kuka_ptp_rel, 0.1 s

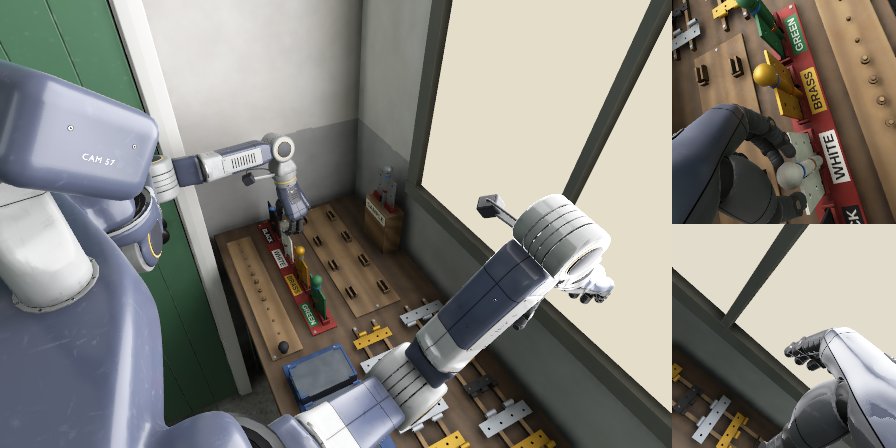R joints -10 68 15 87 -15 -115 -11, 582 -198 1259, 0 0 -100, 100 0 0, 96, tips 15 -12 123, 21 106 124, 4 106 125, -13 107 122, -28 104 102. L joints 66 74 -86 61 87 -85 -87, 471 464 988, -6 40 -92, -14 90 40, 33, tips 14 -22 125, 24 -70 125, 6 -69 125, -10 -41 59, -22 -41 53. Torso joints 709. Base. Camera 111 -338 1749, 42 63 -66, 83 -55 0

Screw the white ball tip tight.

L: PTP_REL {A1 0.85, A2 -0.52, A3 0.62, A4 1.24, A5 -2.46, A6 1.81, A7 12.83}
L: GRIP(31.7)
L: SET_little({little_x -0.9, little_y -0.2, little_z -1.1})
